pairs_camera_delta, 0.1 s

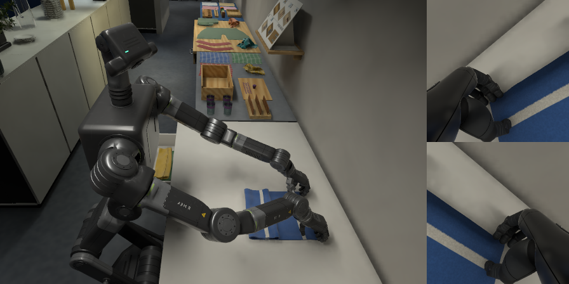R 382 359 1061, -1 80 61, 100 -1 4, 38, tips 15 21 124, 21 73 125, 4 73 126, -13 73 122, -28 75 109. L 377 236 1221, -2 79 61, -100 1 -4, 37, tips 15 -21 124, 21 -73 126, 4 -73 125, -13 -73 122, -28 -76 109. Base. Camera 1731, 4 -79 -61

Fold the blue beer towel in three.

R: position x=+0 y=+3 z=+2 rotation rx=+0.0 ry=+0.0 rz=+0.1 grip=-1 thumb thumb_x=+0 thumb_y=+0 thumb_z=+0 index index_x=+0 index_y=+0 index_z=+0 middle middle_x=+0 middle_y=+0 middle_z=-1 ring ring_x=+0 ring_y=+1 ring_z=+0 little little_x=+0 little_y=+0 little_z=+0 | L: position x=-1 y=+2 z=+2 rotation rx=+0.0 ry=-0.1 rz=+0.1 grip=+1 thumb thumb_x=+0 thumb_y=+0 thumb_z=+0 index index_x=+0 index_y=+0 index_z=+0 middle middle_x=+0 middle_y=+0 middle_z=+0
